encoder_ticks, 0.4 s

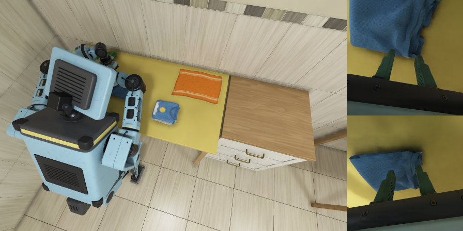R joints 136 -5 -91 91 -92 97 -85, 458 87 896, 26 -13 -96, 2 99 -13, 38. L joints 130 21 -87 76 106 -95 -124, 568 85 895, -15 -13 -98, 0 99 -13, 38. Torso joints 295. Base. Camera -31 -528 1787, 41 12 -90, 26 -96 -1
3600,1993,1015,3083,997,3153,1081,38,3529,2292,1054,2918,3250,972,637,38,295,0,0,2048

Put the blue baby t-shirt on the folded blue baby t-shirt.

3586,2170,1053,3260,987,3106,1091,42,3562,2132,1027,2795,3241,916,670,42,295,0,0,2048
